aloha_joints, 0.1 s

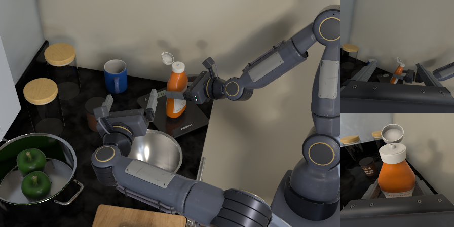R joints 16 10 5 127 24 -34 143, 522 -354 139, 87 -29 -40, -32 -95 0, 80. L joints -10 42 5 65 69 66 97, 588 -79 332, 6 -100 -4, -95 -7 32, 110. Torso joints 516. Camera 337 721 1142, 13 -68 -72, -98 -21 3
[-0.177, 0.736, 0.092, 1.142, 1.210, 1.159, 1.693, 1.00, 0.283, 0.182, 0.083, 2.223, 0.425, -0.594, 2.491, 0.72, 0.516]

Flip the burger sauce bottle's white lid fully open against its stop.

[-0.176, 0.735, 0.093, 1.144, 1.211, 1.160, 1.692, 1.00, 0.292, 0.197, 0.085, 2.231, 0.399, -0.615, 2.512, 0.65, 0.517]
